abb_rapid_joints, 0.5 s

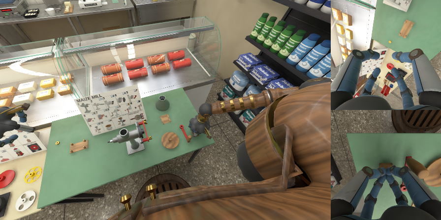R joints 77 82 -136 126 52 -60 18, 397 -372 41, 0 0 -100, 71 71 0, 5, tips 0 -12 178, 12 -1 177, -1 13 177, -13 2 179. L joints 89 70 -79 131 -122 100 -83, 564 518 384, 37 21 -91, -35 -87 -34, 56, tips 0 38 179, 38 0 179, 0 -38 179, -38 0 179. Torso joints 467. Base. Camera 102 -23 901, 53 -19 -82, -34 -94 0
T_ROB_R: MoveAbsJ [76.9,82.1,-136.3,125.5,52.4,-59.7,17.6], vmax, fine, tool0;
T_ROB_R: g_MoveTo 5.1;
T_ROB_R: Set_thumb [0.0,-11.7,178.4];
T_ROB_R: Set_index [11.9,-0.6,177.3];
T_ROB_R: Set_middle [-0.7,13.0,177.1];
T_ROB_R: Set_ring [-12.7,1.6,178.5];
T_ROB_L: MoveAbsJ [89.3,70.5,-79.2,130.6,-122.0,99.6,-82.7], vmax, fine, tool0;
T_ROB_L: g_MoveTo 55.8;
T_ROB_L: Set_thumb [0.0,37.8,178.6];
T_ROB_L: Set_index [37.5,0.0,179.0];
T_ROB_L: Set_middle [0.0,-37.6,179.0];
T_ROB_L: Set_ring [-37.5,0.0,179.0];
Set_torso [467.4];
Set_base [0.0,0.0,0.0];

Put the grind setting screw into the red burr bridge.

T_ROB_R: MoveAbsJ [80.8,88.0,-133.5,128.3,56.6,-47.9,3.1], vmax, fine, tool0;
T_ROB_R: g_MoveTo 0.0;
T_ROB_R: Set_thumb [0.0,0.2,171.3];
T_ROB_R: Set_index [-0.7,0.6,169.7];
T_ROB_R: Set_middle [0.4,0.6,170.3];
T_ROB_R: Set_ring [4.4,-3.0,167.9];
T_ROB_L: g_MoveTo 56.1;
T_ROB_L: Set_thumb [0.0,37.7,178.6];
T_ROB_L: Set_index [37.9,0.0,179.1];
T_ROB_L: Set_middle [0.0,-37.9,179.1];
T_ROB_L: Set_ring [-37.9,0.0,179.1];
Set_base [0.2,0.0,0.0];
